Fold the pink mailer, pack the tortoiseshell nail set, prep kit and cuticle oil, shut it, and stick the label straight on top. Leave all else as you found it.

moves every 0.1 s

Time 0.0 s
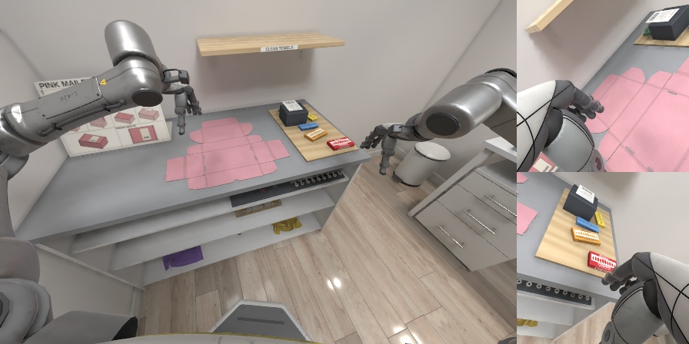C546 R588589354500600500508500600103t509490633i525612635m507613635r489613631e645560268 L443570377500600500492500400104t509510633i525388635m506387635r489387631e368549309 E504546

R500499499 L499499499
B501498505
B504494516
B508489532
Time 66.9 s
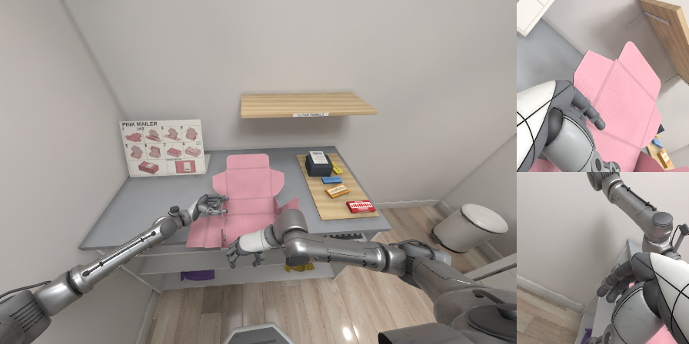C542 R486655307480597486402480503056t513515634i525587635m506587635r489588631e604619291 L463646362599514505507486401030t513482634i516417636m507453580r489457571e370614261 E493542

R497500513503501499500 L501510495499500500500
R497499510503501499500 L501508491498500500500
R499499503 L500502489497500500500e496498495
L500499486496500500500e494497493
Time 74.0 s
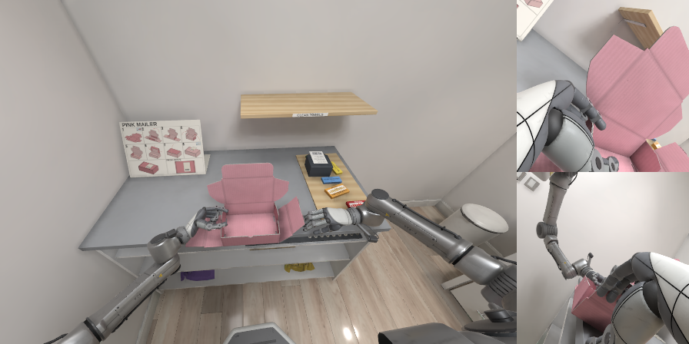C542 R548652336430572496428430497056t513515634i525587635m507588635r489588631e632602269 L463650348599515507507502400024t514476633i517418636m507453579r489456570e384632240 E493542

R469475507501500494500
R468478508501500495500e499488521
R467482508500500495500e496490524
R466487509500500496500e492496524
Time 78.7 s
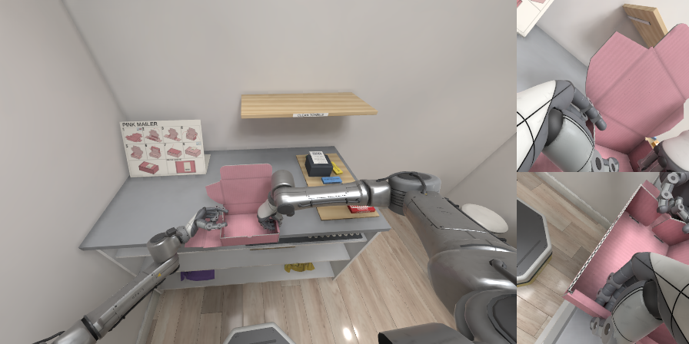C542 R515660345542590503410543494007t517538632i524561633m506563633r489562630e598585324 L463650348599514506506498400025t514477634i518419636m507453579r489456570e383631242 E493542

R503510499t500509498i500498500m500501501
Rt500507499i500499500m500502501r500502501
Rt500504499i500499500r500501500
Rt499503500i500499500
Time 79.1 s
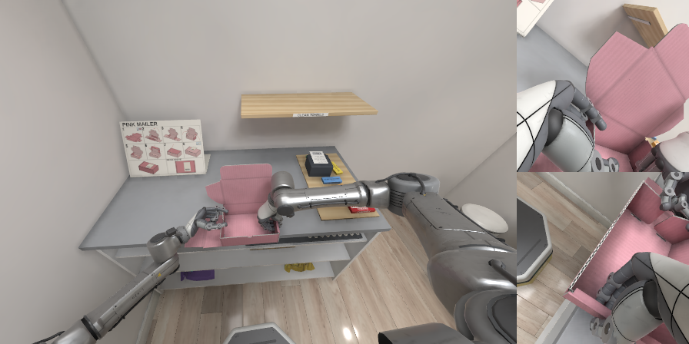C542 R515661345543590503410543494010t517537632i524563634m506565634r489564631e598586323 L463650348599514506506498400025t514477634i518419636m507453579r489456570e383631241 E493542

Rt499501500i499500500m500501500
Rt499501500r500501501
Rt500501500i500499500
hold
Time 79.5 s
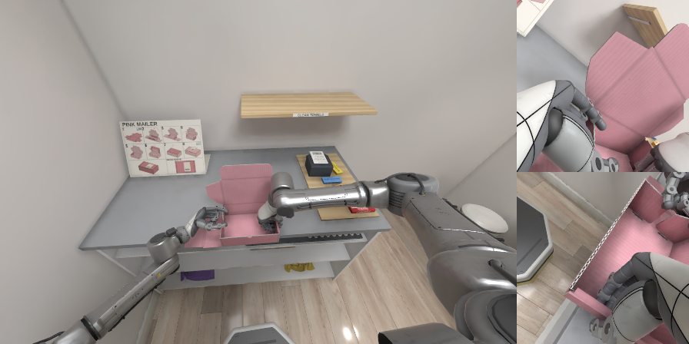C542 R516662345544590503410544494012t516536633i524564634m506566634r489565631e598586323 L463650348599514506506498400025t514477634i518419636m507453579r489456570e383631241 E493542

R502503499t500501500i501499500m500501501r500499500
R502504499t500501500
Ri500499500
hold
R501502498
hold
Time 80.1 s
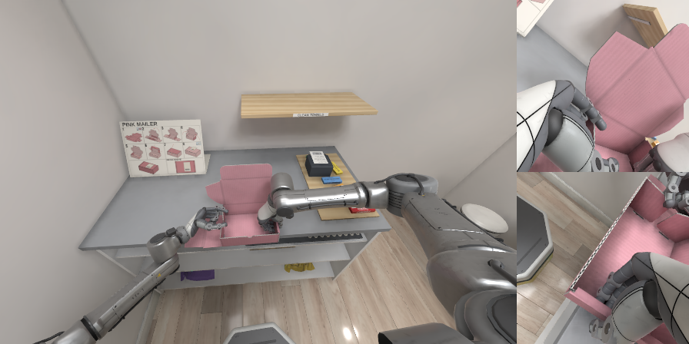C542 R516663345544590503410544494014t516535633i525565635m506567635r489564631e597586323 L463650348599514506506498400025t514477634i518419636m507453579r489456570e383631241 E493542

hold
hold
R500499499500500500500
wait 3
Rt501501500
Rt500501500i500499500
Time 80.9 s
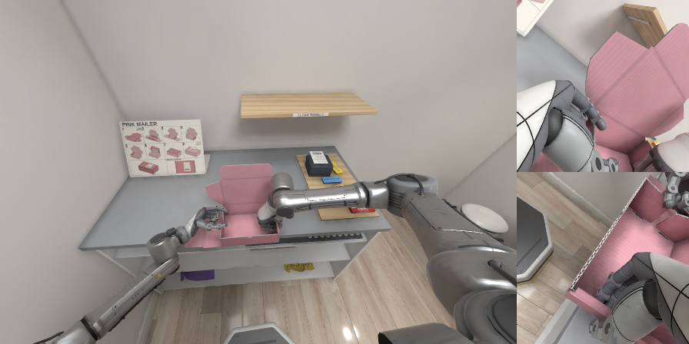C542 R515662345544590503410544494015t516535634i525565635m506567635r489565631e597586323 L463650348599514506506498400025t514477634i518419636m507453579r489456570e383631241 E493542

Rt500499500i500501500m500501500r500501500
hold
Rt500499500i500502500m500502500r500502500
Rt500499500i500502500m500502500r500502500
Rt499496500i500505500m500505500r500504500
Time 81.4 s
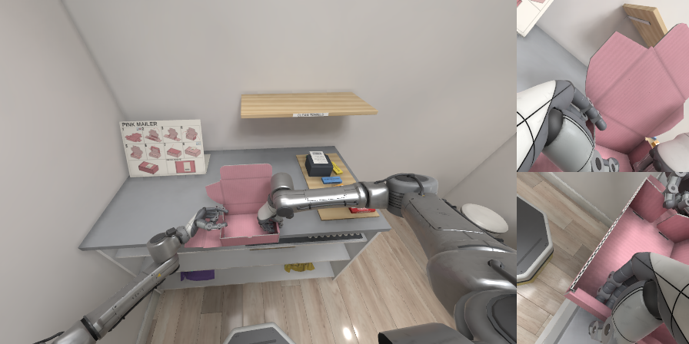C542 R516663345544590503410544494019t516533634i525567635m506569635r489567631e597586323 L463650348599514506506498400025t514477634i518419636m507453579r489456570e383631241 E493542

Rt498490500i500511500m500508500r500510500
Rt498485500i500517500m500511500r500514500
Rt498487500i500521500m500513501r500514500
Rt498489500i500525500m501517501r500512500
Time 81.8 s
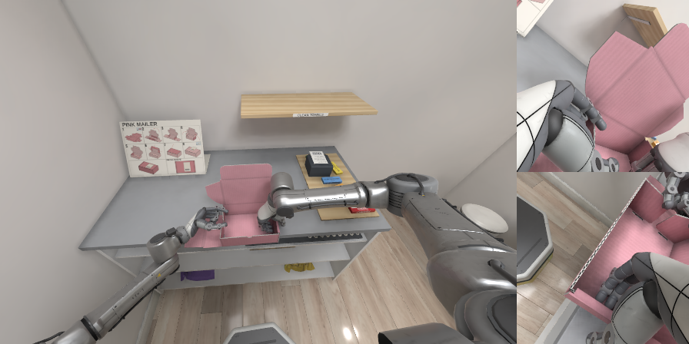C542 R515662345544590503410544494042t513518634i524577634m506577634r489581631e597586323 L463650348599514506506498400025t514477634i518419636m507453579r489456570e383631241 E493542

Rt499495500i500524500m501519501r500508500
Ri501524500m501519501r500506500
Ri501522500m500517501
R500505499i501522500r500501500
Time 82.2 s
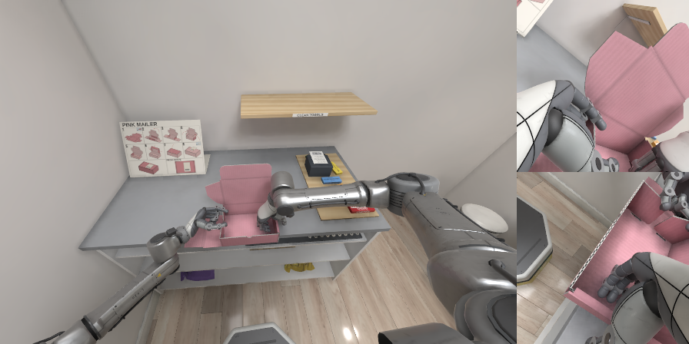C542 R515661345543590503410543494055t513515634i524585633m507587634r489588631e597586324 L463650348599514506506498400025t514477634i518419636m507453579r489456570e383631242 E493542

Rm500513501
R500505499i502520500m500512502
R499501498i502520500
R498498498499500500500i502519501m500509503
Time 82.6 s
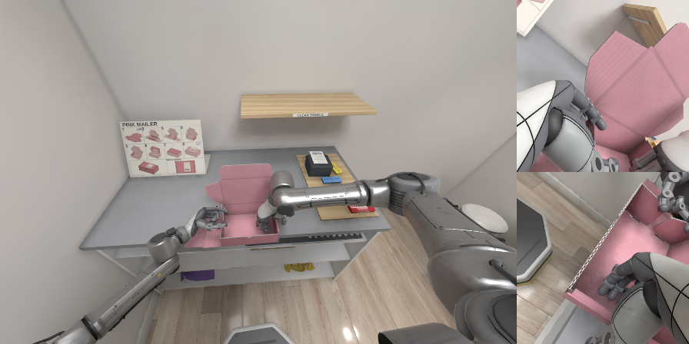C542 R515660345543590503410543494061t513515634i525592635m506593635r489588631e598585324 L463650348599514506506498400025t514477634i518419636m507453579r489456570e383631242 E493542

R498498498499499502500m500507502
R499499499499499505500i501512500m501503502
R499499499499500509500i501507500m501499501
R499498499499501512500i501502500m500494500
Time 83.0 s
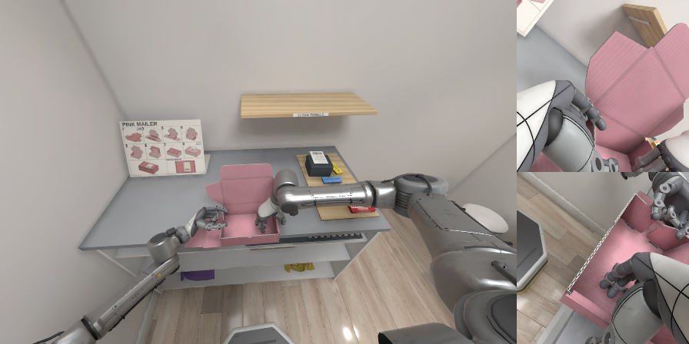C542 R514659345534594502406534493069t513515634i526604635m507597637r489588631e601585322 L463650348599514506506498400025t514478634i518419636m507453579r489456570e383631241 E493542

R501496499499501515500i500490500m499491498
R502493499499500518500i499486500m499492498
R503492499499500520500i499487500m500495499
R503491499498500520500
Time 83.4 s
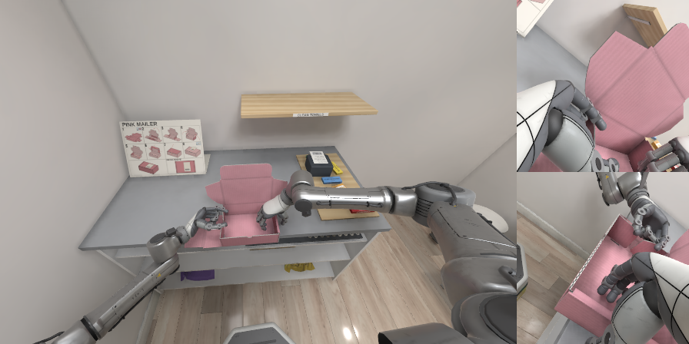C542 R513657344508600500401508493057t513515634i525589636m506588635r489588631e611586314 L463650348599514506506498400025t514478634i518419636m507453579r489456570e383631241 E493542

R502490499498500519500
R502490500498500519500
R502490500499500520500
R505491500499500520500
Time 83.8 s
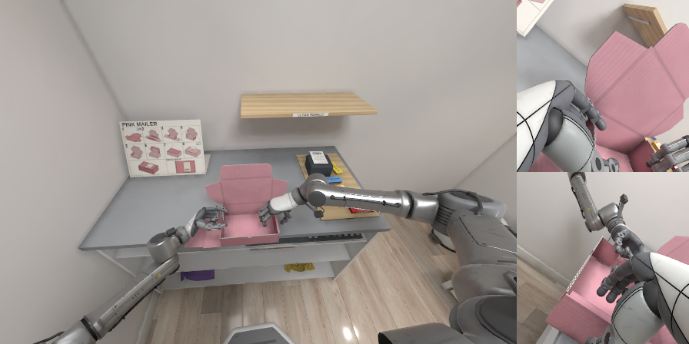C542 R513653344481598498402480493056t513515634i525588636m507587635r489588631e619586307 L463650348599514506506498400025t514478634i518419636m507453579r489456570e383631241 E493542

R509493500498501519500
R513495501498501518500
R515497500498500519500
R516498500498500519500
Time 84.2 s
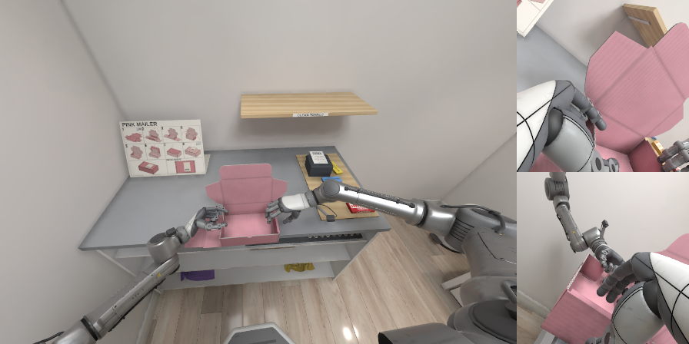C542 R518650345455589497411455494056t513515634i525588636m507587635r489588631e625590298 L463650348599514506506498400025t514478634i518419636m507453579r489456570e383631241 E493542

R518500501498500519500
R519501501498499518500e498528476
R522502500498499516500e498524479
R525500500499500513500e499517483
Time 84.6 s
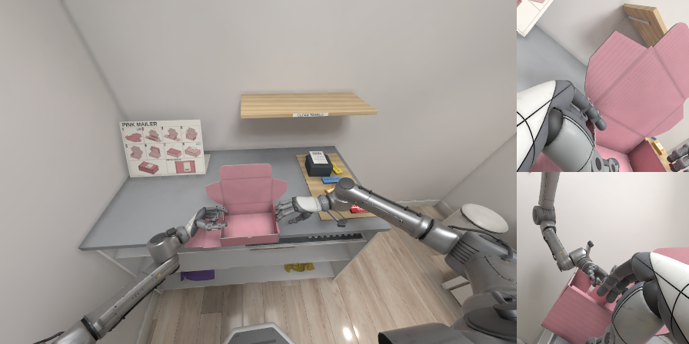C542 R524650345437577495423436495056t513515634i525588636m507587635r489588631e625601287 L463650348599514506506498400025t514478634i518419636m507453579r489456570e383631241 E493542

R527497501499500509500e502509486
R528493501499500506500e504501491
R530491501e508494494
R526491501
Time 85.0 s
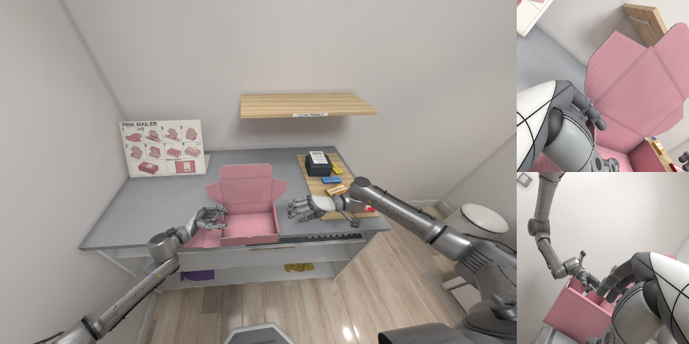C542 R537647346429571495429429496056t513515634i525588636m507587635r489588631e628602282 L463650348599514506506498400025t514478634i518419636m507453579r489456570e383631241 E493542

R515495501
R504498500500499500500
hold
hold
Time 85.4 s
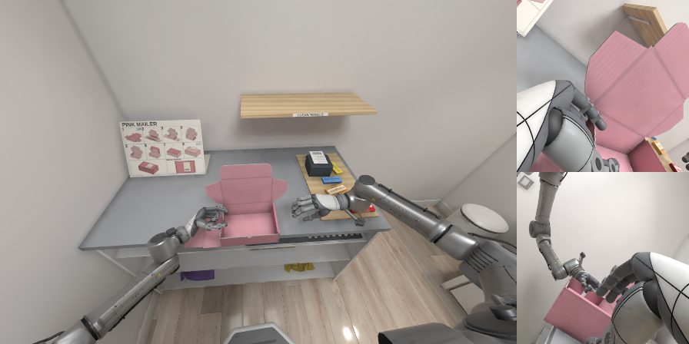C542 R540646347429571494430429495056t513515634i525588636m507587635r489588631e629601281 L463650348599514506506498400025t514478634i518419636m507453579r489456570e383631241 E493542

R499500499t500499500
Rt499495501i500506501m500503500r500496499
Rt498487501i500514501m500511501r499480491
Rt497481500i500518500m500519501r500458467
Rt497481499i500516499m500521500r500460448
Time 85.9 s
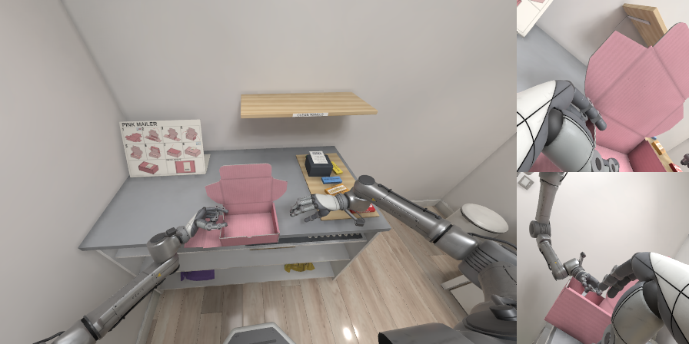C542 R540646347429571494430429495080t511503635i525601637m507597636r487566621e629601281 L463650348599514506506498400025t514478634i518419636m507453579r489456570e382631241 E493542

Rt498487498i500509499m500515499r502477455
Ri500506499
Ri500503499r501499492
Rr500501494
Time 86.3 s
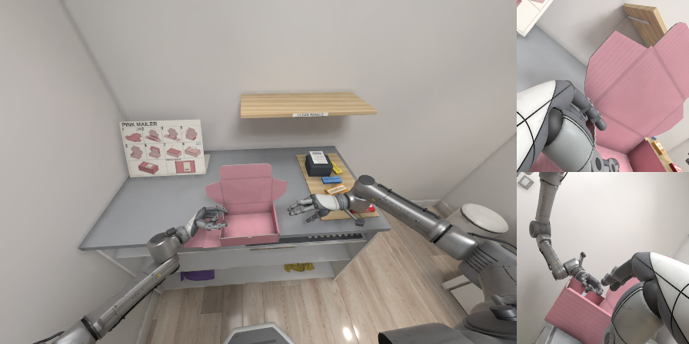C542 R540646347429571494430429495103t509490633i525610635m507612635r490542575e629601281 L463650348599514506506498400025t514478634i518419636m507453579r489456570e382631241 E493542

Rt501505501i500499500m500497500
Rt501509501i500496500m500494500
Rt502512501i500493500m500491500
Rt502511500i501494499m500489500
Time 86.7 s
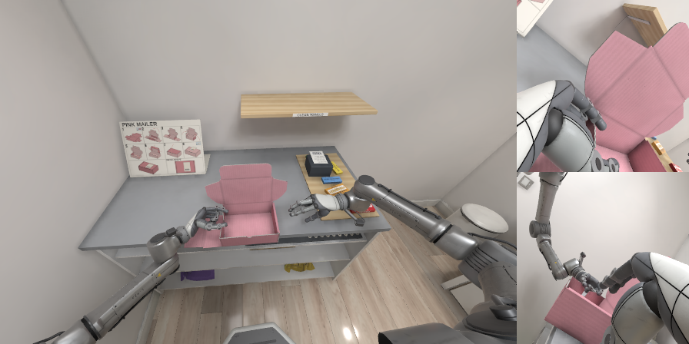C542 R540646347429571494430429495090t510498634i525604637m507607635r489544571e629601281 L463650348599514506506498400025t514478634i518419636m507453579r489456570e382631241 E493542

Rt502510500m500489500
Rt502510500i500496499m500489500
Rt501505500i500494499m500489500
Rt501504500i500491500m500495500
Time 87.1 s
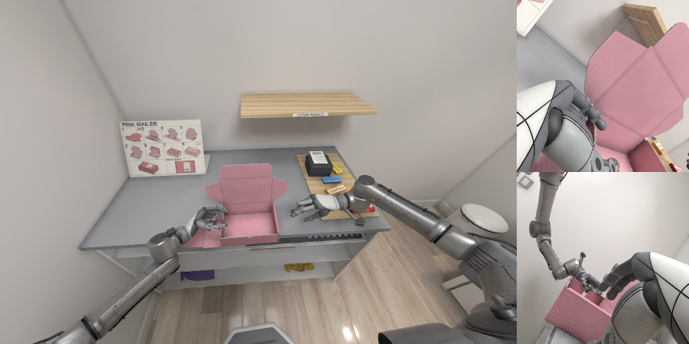C542 R540646347429571494430429495067t512510634i525596635m507591635r489544571e629601281 L463650348599514506506498400025t514478634i518419636m507453579r489456570e382631241 E493542

Rt501503500i500490500m500495500
Rt501503500i500495500m500497500
Rt500499500i500501500m500499500
Rt500506500i500498500m500497500r500500499
Rt500499500i500499500m500499500r500499500
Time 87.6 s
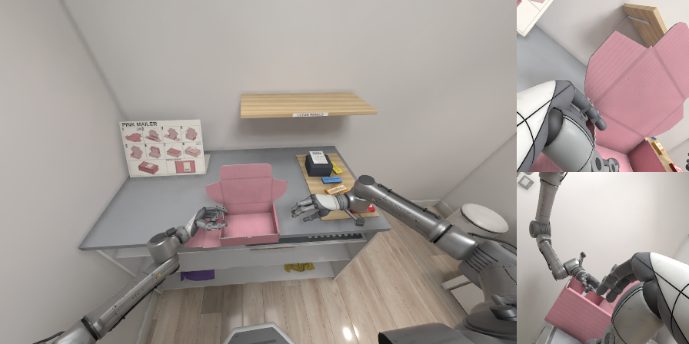C542 R540646347429571494430429495060t512513634i526591636m507588635r489544571e629601281 L463650348599514506506498400025t514478634i518419636m507453579r489456570e382631241 E493542

Rt500503500m500498500
Rt500499500i500499500m500501500r500500501
Ri500499500
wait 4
R496500499m500499500
R489503498
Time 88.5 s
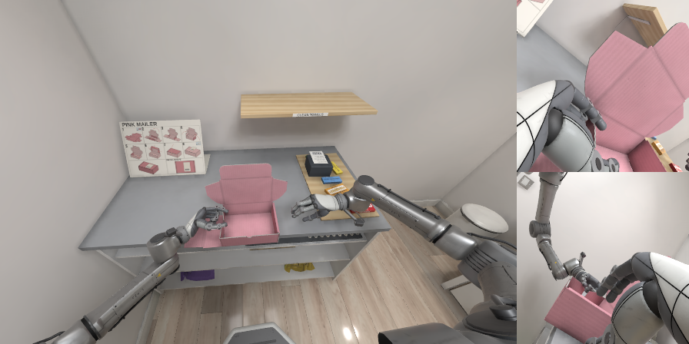C542 R539646347429571494430429495057t513514634i525588636m507588635r489543572e628601281 L463650348599514506506498400025t514478634i518419636m507453579r489456570e382631241 E493542

R482505497
R478506498
R478505498500500499500
R478504498501500497500e494501508
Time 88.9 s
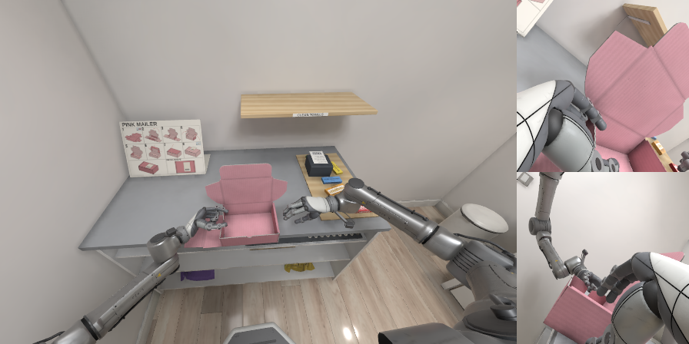C542 R531649346430571494429429495057t513514634i525588636m507587635r489543572e625604283 L463650348599514506506498400025t514478634i518419636m507453579r489456570e382631241 E493542

R479502497501500495500e497495510
R479501498501500492500
R480500498501500489500
R481498498501500487500
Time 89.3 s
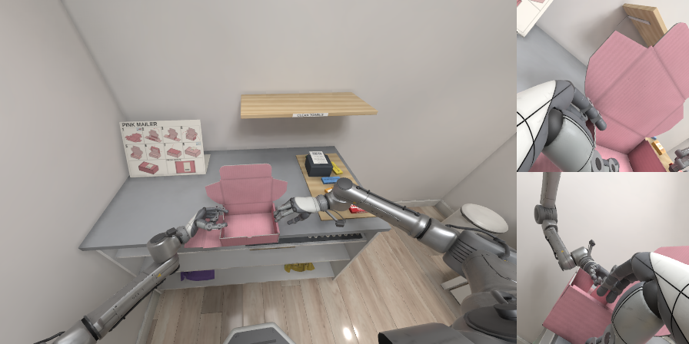C542 R522650345440580495421439494057t513514634i525588636m507587635r489543572e624601288 L463650348599514506506498400025t514478634i518419636m507453579r489456570e383631241 E493542

R482497498501501486500
R484497498502500485500
R487497498502500487500e499474523
R493497499
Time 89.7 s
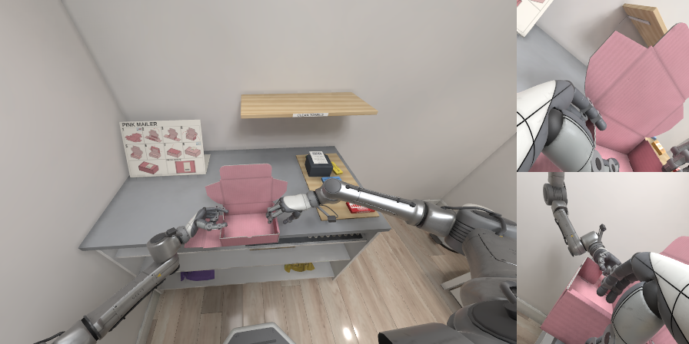C542 R517650345455589496411454494057t513514634i525588636m507587635r489543572e625591297 L463650348599514506506498400025t514478634i518419636m507453579r489456570e383631241 E493542

hold
R500499499500500500500
hold
R500500499
hold
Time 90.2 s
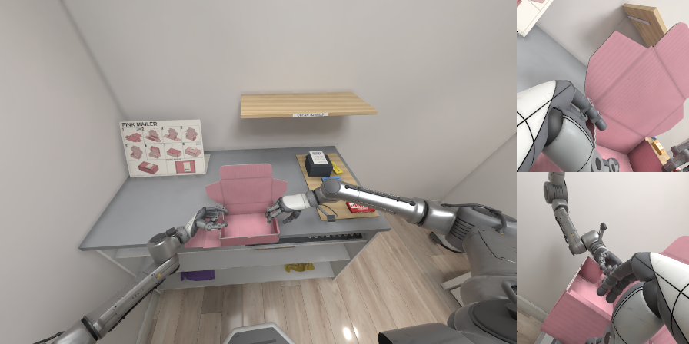C542 R517650345456590496410456494057t513514634i525588636m507587635r489543572e625590298 L463650348599514506506498400025t514478634i518419636m507453579r489456570e383631241 E493542

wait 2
R500500499
hold
R500499499
hold
R500499499500500499500t500501500i500499500m500499500
R497501499500500495500t501504500i500495500m500495500
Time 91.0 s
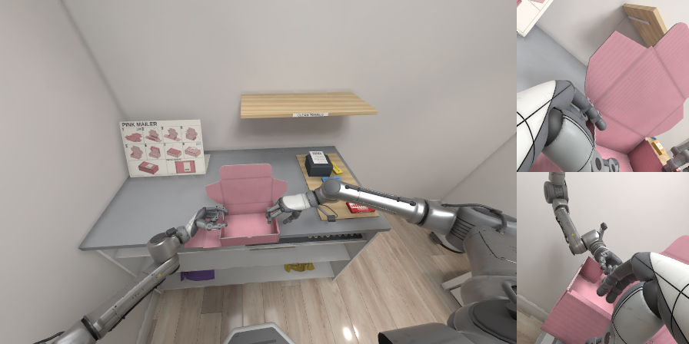C542 R517650345457590496410457494056t513514634i525587636m507586635r489543572e625590298 L463650348599514506506498400025t514478634i518419636m507453579r489456570e383631241 E493542

R492502499501500489500t501505500
R489503498501500486500i500495500m500495500
R488503498502500485500t501504500i500495500m500495500
R491505498502500484500t501504500i500495500m500495500
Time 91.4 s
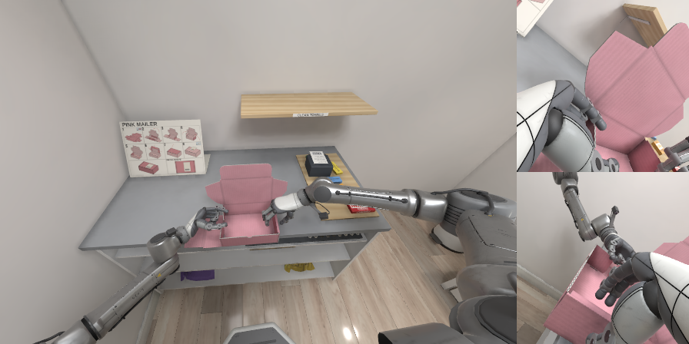C542 R514652344476597497403475493044t514520634i525580636m507580635r489543572e622583306 L463650348599514506506498400025t514478634i518419636m507453579r489456570e383631241 E493542

R494506499502500483500i500495500m500495500
R498506499t501504500i500495500m500495500
R501505499500500499500t501504500i500495500m500495500
R504505499500500503500t501504500i500494500m500495500e502500498 L500502499
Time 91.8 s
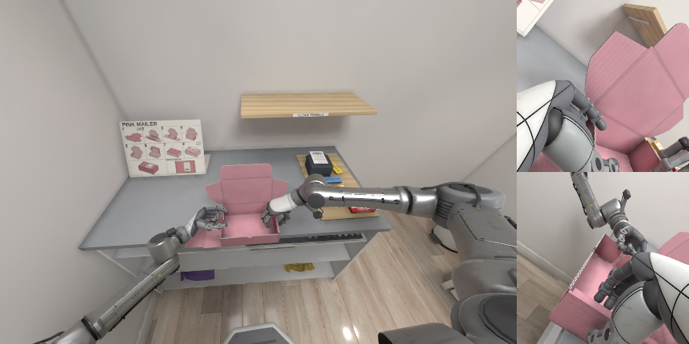C542 R514655344486599498401486493033t514524634i525574636m506573635r489543572e618582310 L463650348599514506506498400025t514478634i518419636m507453579r489456570e383631241 E493542

R504504500t501504500i500494500m500495500
R504503500t501504500i500494500m500495500
R504503499500500499500t501504500i500494500m500495500
R504502499500500498500t501504500i500494500m500495500
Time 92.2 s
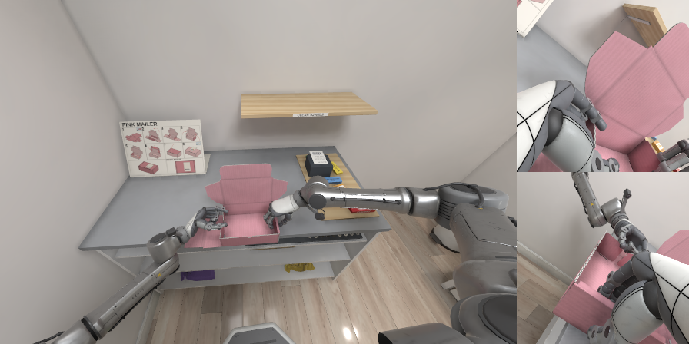C542 R515656344485599498401485493023t515528634i526568636m506568635r489543572e619582309 L463650348599514506506498400025t514478634i518419636m507453579r489456570e383631241 E493542

R504501500500500497500t501504500i500494500m500495500
R503500500t501504500i500495500m500495500
R502500500501500498500t501504501i500498500m500496500
R502500499501500497500t501504500i500499499m500500499
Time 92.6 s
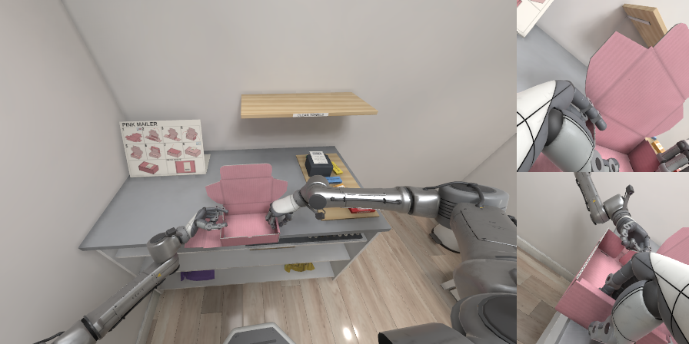C542 R517657345489599499401489493014t516533635i526564636m507564636r489543572e619581309 L463650348599514506506498400025t514478634i518419636m507453579r489456570e383631241 E493542

R502500499500500497500t501505500m500500499
R502500499t501506500
R502499499500500499500
R502499499t500504499i499495499m500496499r500500499
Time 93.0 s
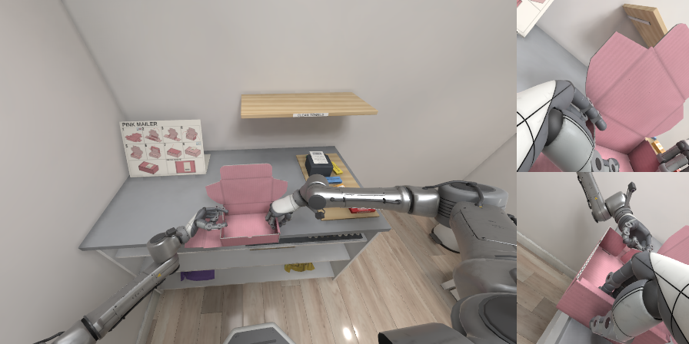C542 R517657345491600499401491493010t517539635i526565636m507566636r489543572e619581310 L463650348599514506506498400025t514478634i518419636m507453579r489456570e383631241 E493542

Rt501512495i498490497m500491496r500500497
Rt502520491i497486495m499487494
Rt501518492r500500497
Rt501519492i498487495r500500497
Rt502521490i498486494m500488494r500500497
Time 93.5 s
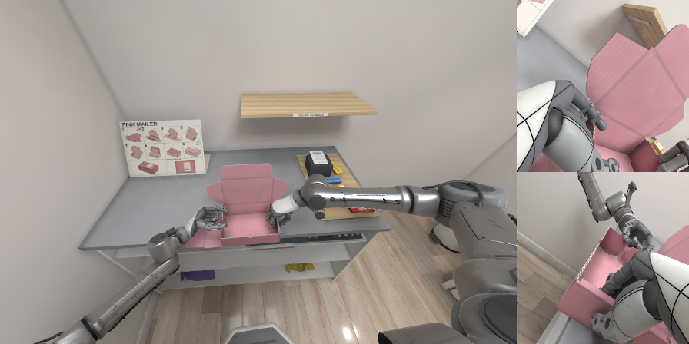C542 R517657345491600499401491493004t517543633i525563635m506563635r489544568e619581310 L463650348599514506506498400025t514478634i518419636m507453579r489456570e383631241 E493542

Rt501520491i498487495r500500497
R501503499t501517493i497488496m500490495r500501497
R501508499t500515494i498489496m499491496r500501497
R501512499t500513494i498490496r500501497
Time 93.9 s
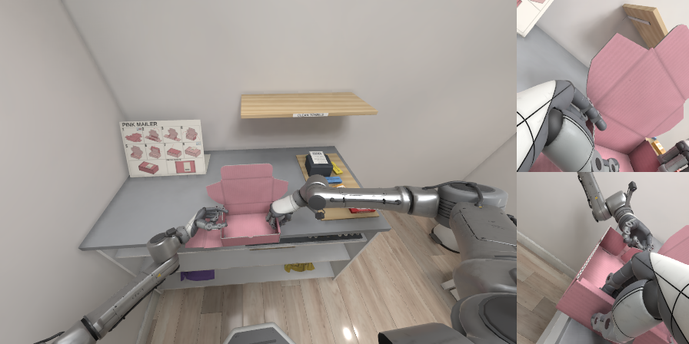C542 R517657345491600499401491493003t517543633i525563635m507563634r489544564e619581310 L463650348599514506507498400025t514478634i518419636m507453579r489456570e383631241 E493542

R501517499t500512495i498491497m499492497r500501497
R501517499t501512495
Rt501513496m500494498r500501499
Rt501513496
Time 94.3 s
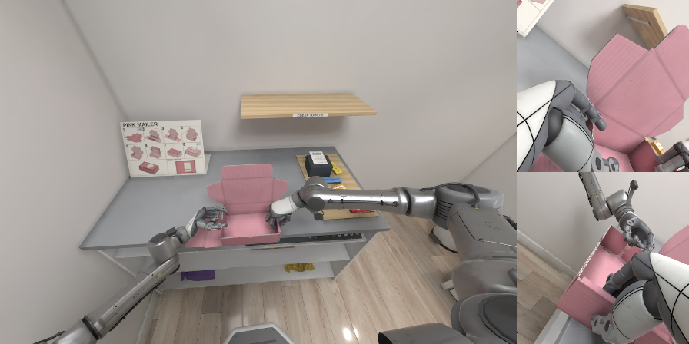C542 R517659346491600500401491492004t517541632i525561635m507561634r489546560e618582311 L463650349599514506507498400025t514477634i518419636m507453579r489456570e383631243 E493542

Rt501513496
Rt501513496i499494498
Rt501513496
Rt501513496
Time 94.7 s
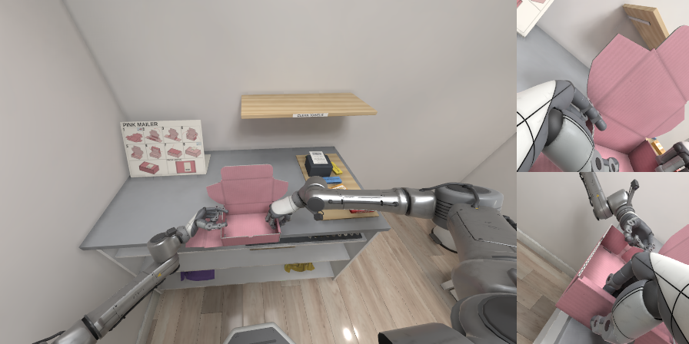C542 R517659346491600501401491492004t517540633i525561635m507561634r489547559e618582311 L463650349599514506506498400025t514477634i518420636m507453579r489456570e383631243 E493542

Rt501511496m499496498
R504508499t500505498i500498499m500498499 L503502500499499500500t499505501i499497500m500500501r500500501
R504501499t500499500i500501500m500501500 L506502501498498500500t499507501i499495500
R503500499 L499492500497501502500t499508501i499494500m500500501
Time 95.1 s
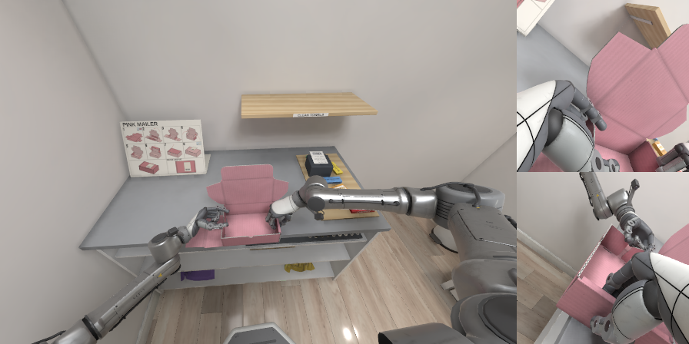C542 R517658345492600500401492492007t517539633i525563635m507563634r489547560e619582310 L465650349599514507508496400027t514479634i518419636m507453580r489456571e383631242 E493542

Rt500499500 L488480498496505505500t499507500i498493500m500500501
Rt500499500i500501500m500501500 L480478494500508509500t499505500i498495500e457459518
R500499497t500498500i500502500m500502500r500501500 L478487490505510512500t500502500e466464512
R498486497499502498500t499493500i500507500m500507500r500499502 L480496488510510513500i500499500e478476505
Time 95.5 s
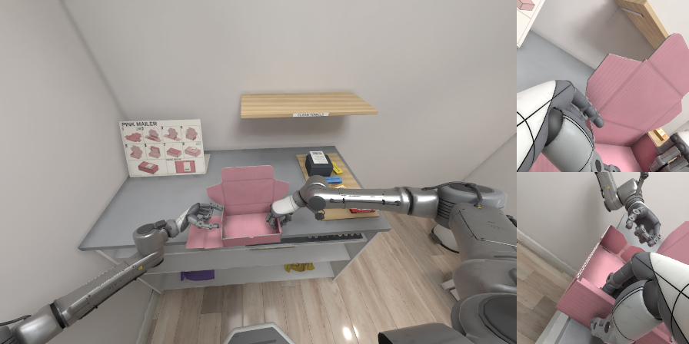C542 R517658344492600499401492493010t516537633i525564635m507564634r489547560e619581309 L456645345596528497497499400037t513486634i516412636m507453580r489456571e369618246 E493542

R495470498500504496500t498489500i500511500m500510500r500498506 L484499487512510512500i501500500e487485500
R491464499500509495500t498490501i501510500m500510501r500499506 L487501487513510512500
R489468499500514495500r500499506 L487502487513510512500i500501500
R485479500500518496500m500503501r500499505 L487502487513510512500
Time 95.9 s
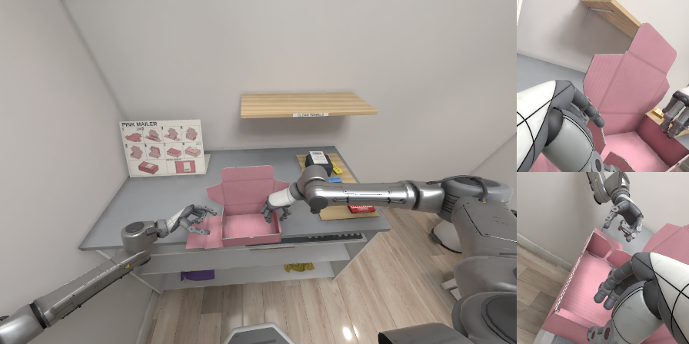C542 R514645344499600500400499508032t515526634i526574635m507575635r489545567e619578311 L450646340589545491482516403037t513486634i516413636m507453580r489456571e364612245 E493542

R480489501500519498500i500501500r500498504 L487501487513509512500
R476497501500519499500r500499503 L487501488513509512500
R475502502500519500500 L487502488513510512500
R476508502500519500500 L487502488513510512500
